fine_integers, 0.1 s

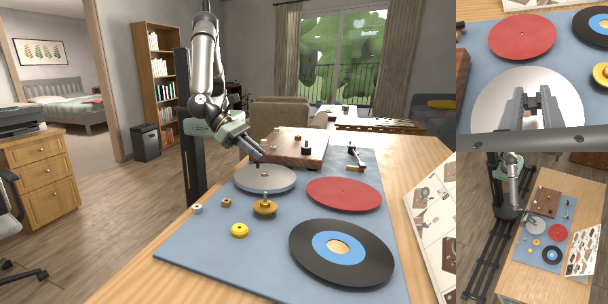R 455 -528 104, 82 -3 -57, -4 -100 0, 19. Base. Camera 663 -1147 343, -41 85 -33, 90 43 -4
45526,-52796,10418,27704,-520,14452,1909,0,0,0

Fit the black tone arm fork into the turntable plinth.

45527,-51970,11118,27703,-531,14443,0,1,2,0
